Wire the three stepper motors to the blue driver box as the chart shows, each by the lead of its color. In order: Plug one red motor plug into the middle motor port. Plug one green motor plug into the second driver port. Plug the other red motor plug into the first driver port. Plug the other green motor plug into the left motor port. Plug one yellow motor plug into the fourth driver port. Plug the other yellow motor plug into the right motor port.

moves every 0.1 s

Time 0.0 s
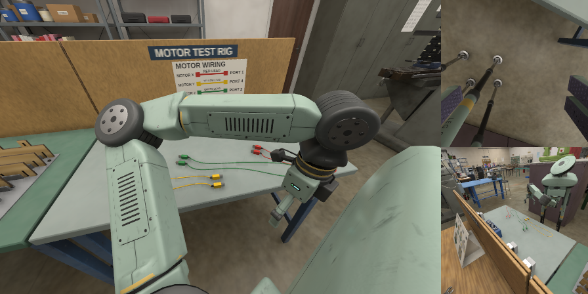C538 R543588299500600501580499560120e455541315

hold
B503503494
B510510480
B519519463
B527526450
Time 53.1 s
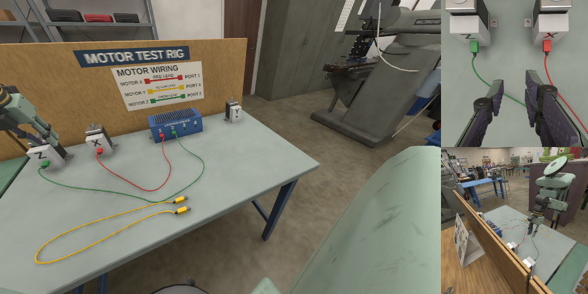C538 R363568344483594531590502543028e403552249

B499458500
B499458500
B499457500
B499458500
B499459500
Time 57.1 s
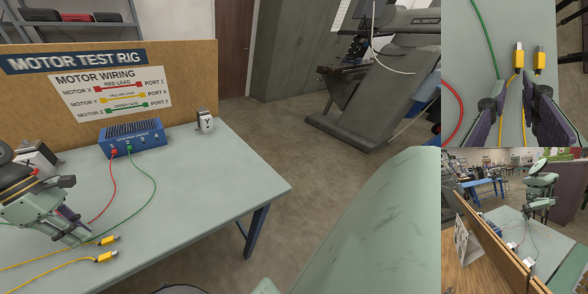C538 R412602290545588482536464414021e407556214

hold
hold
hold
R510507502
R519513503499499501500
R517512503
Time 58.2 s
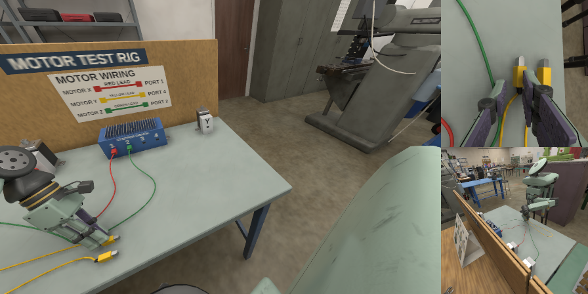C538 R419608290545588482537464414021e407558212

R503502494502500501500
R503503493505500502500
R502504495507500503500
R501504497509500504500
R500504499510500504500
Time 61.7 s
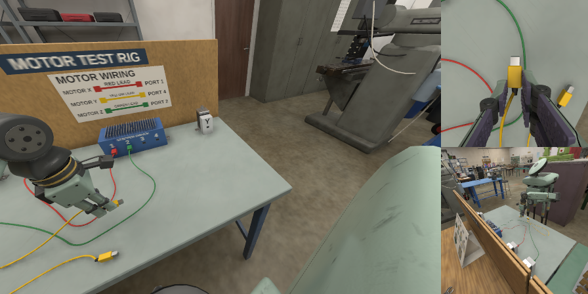C538 R423592305496599516568514428017e413548208

R509494548513478510500e486501537
R510497550513477505500e486502542
R511498549512478500500e488502544
R512499550511478496500e491501546
R512499550509478493500e492507550
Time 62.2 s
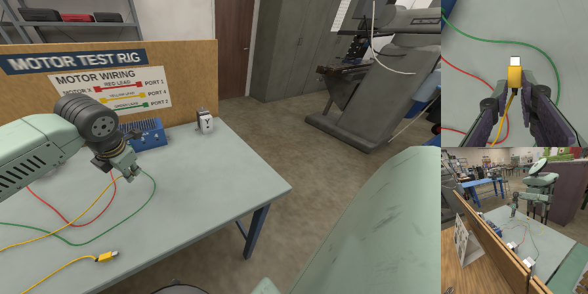C538 R428590332480593530589530466017e406548231

R512499550507478490500e495508552
R511500549505479489500e501501549
R511501549503479490500e506497550
R509502548502478492500e506507554
R506506549501477495500e510508556
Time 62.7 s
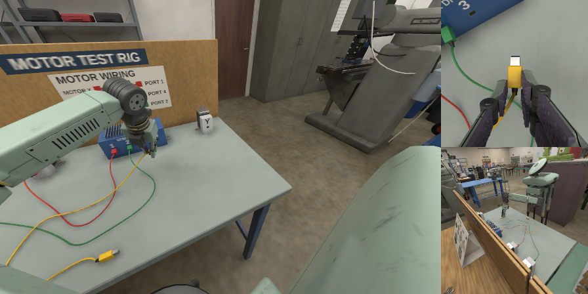C538 R434590359484594530599514508017e407551261

R502511547500477498500
R498514542500479501500
R494515533501482503500
R493513522502487504500
R493510514501491504500
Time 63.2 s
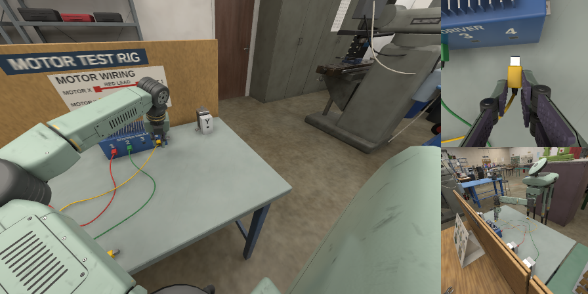C538 R434596379473593524590515541017e415551282

R495506506
hold
hold
R500500500
R500501501500499500500
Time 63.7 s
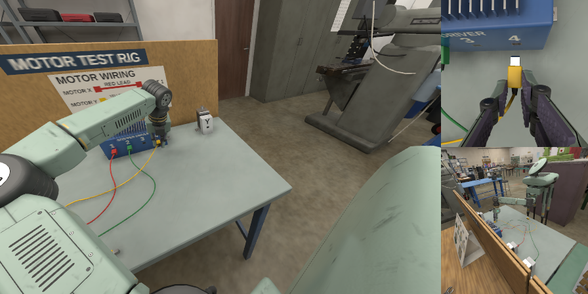C538 R432598381471593523588517544017e416551284

R498504504501499500500
R496507507501499499500
R496506508
R496503507
R497501506
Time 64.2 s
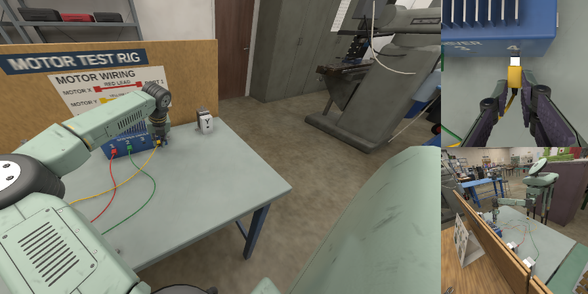C538 R431600384471593523588516546017e416552286

R498500505
R498500504
R498500504
hold
R499501502
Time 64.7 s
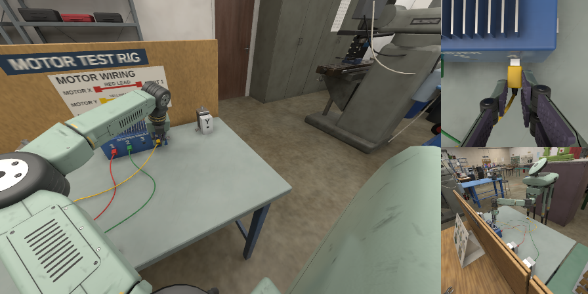C538 R430600386472593523588516546017e417553288

hold
hold
R498501504
R497501505
R498502505
R498502505501500500500
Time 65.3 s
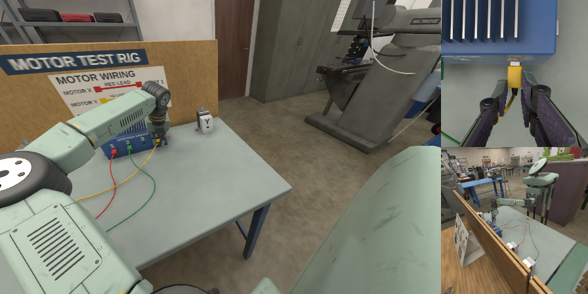C538 R429600387471593523587516546017e417553289

R497502504503501496500
R497502503505502492500
R496501503506502490500
R496501503506502490500
R497502505503501496500
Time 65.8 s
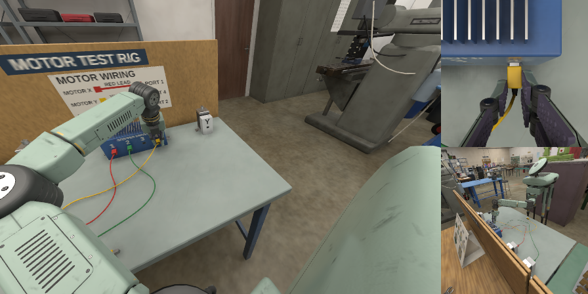C538 R429600387486594529590500544017e413557283

R497502506500499504500
R497502508499499506500
R496502508499500504500
R497502506
hold
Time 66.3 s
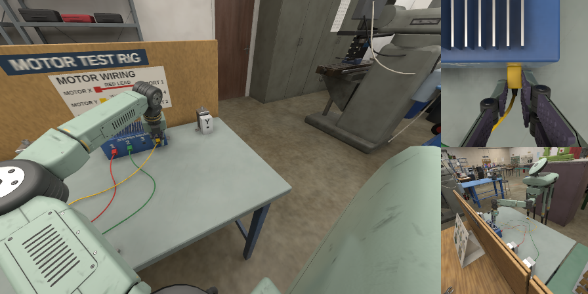C538 R428601388481594526590506544017e415556287

R497501506
R497500505
R499500502
R500500499
R501500498
hold
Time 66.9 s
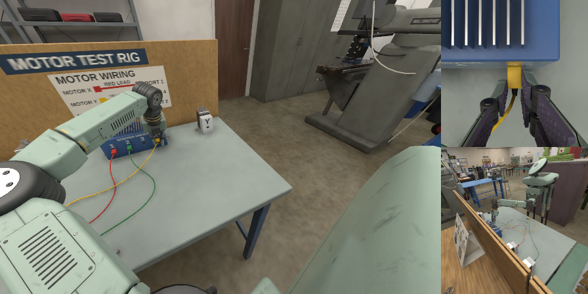C538 R429601388480594528590506544017e414556285

hold
R501499499500499500511
hold
hold
hold
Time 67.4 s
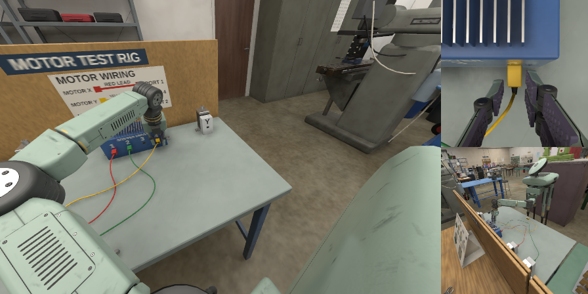C538 R429600387480594528589506545028e414556285

hold
hold
R503490492500500500493
R506480481500502500500
R505478466499508499500
R501483455497515498500
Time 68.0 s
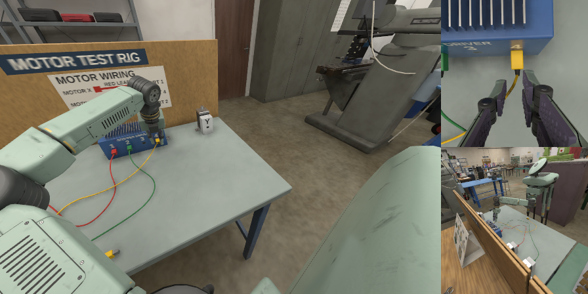C538 R431594379481594529591506540021e412552278

R495491449497519500500
R492497447498521503500e481509449
R491501447498521507500
R489503445498521510500
R489504446497520511500
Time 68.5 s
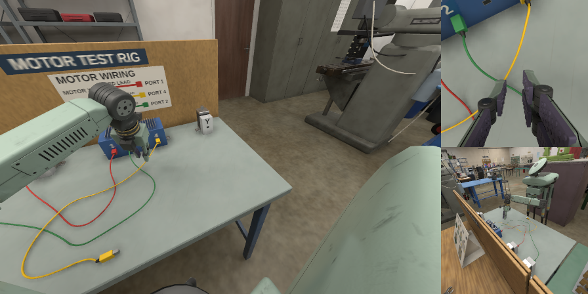C538 R427592351484593532599516503021e403555250

R489505447495520511500
R489505448493519510500
R489504446492520509500
R489504446490520505500
R489505445487521501500
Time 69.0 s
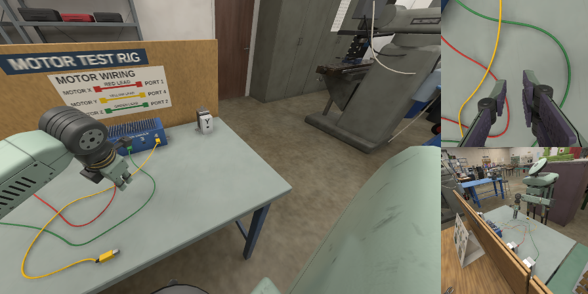C538 R421594322479594528589531465021e404559222

R490505447485521495500
R491505448484521489500e511503466
R492506452484520484500e516486468
R494506456486519480500e516482475
R494507460487518476500e512486483
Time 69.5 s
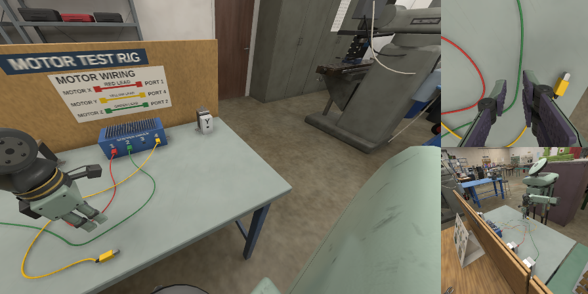C538 R417597295507600506571499429021e410559203

R495509465489515476500e506494491
R496510471492512477500e503496497
R498510477494510480500e502493501
R499508486496507486500e500493505
R499506491497505490500e499496504
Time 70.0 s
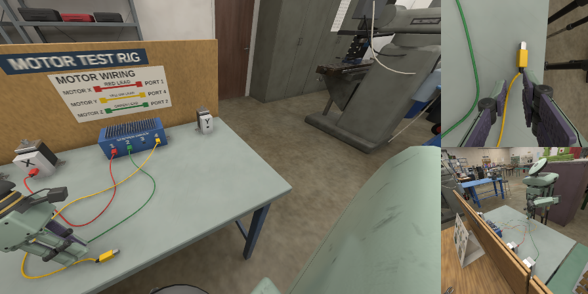C538 R415602280543589487547466418021e413555201

R499504496e499498503
hold
R501500500499500500500
hold
R501501501500500500500
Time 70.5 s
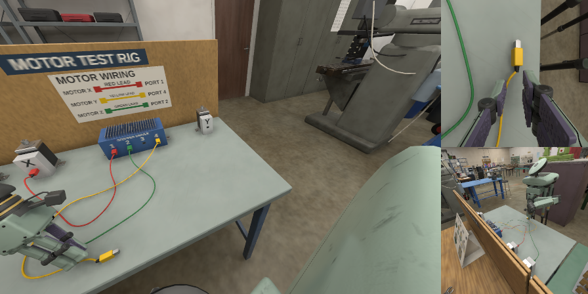C538 R415603279547587485543462418021e412555202

R511506503
R520511505500499500500
R518511505
R512509503
R505508502501500500500
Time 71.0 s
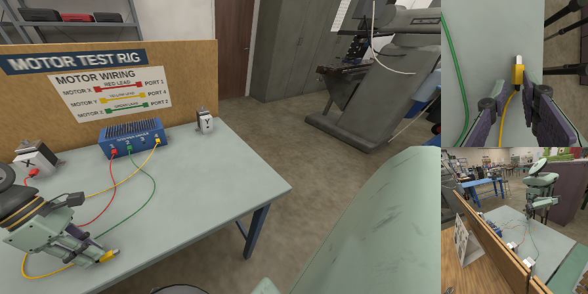C538 R422607281547587485544462419021e412557202

R502507500501500501500
R502504497
R503501495500500500500
R503502494502500501500
R503502494505500502500
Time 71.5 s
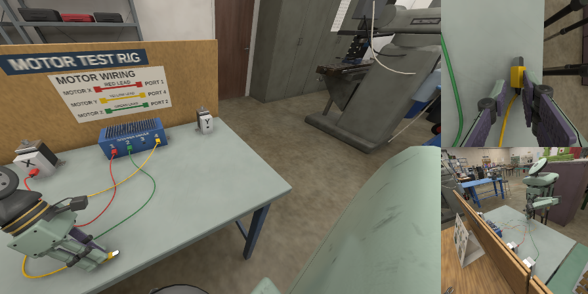C538 R424609280546588487544464418021e413558199

R502503495507500504500
R501503497508500505500
R501503499509500505500
R500504499509500505500
R500503499507500504500e510504485
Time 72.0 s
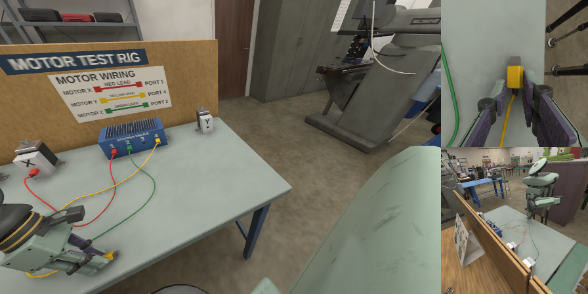C538 R425610278539592500546480414021e418561190

R500501499505500503500
hold
hold
hold
R500500500500500500479
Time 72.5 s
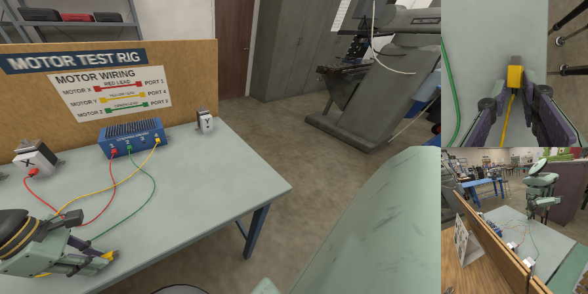C538 R425609278536593504547485413021e420561187

hold
hold
hold
hold
hold
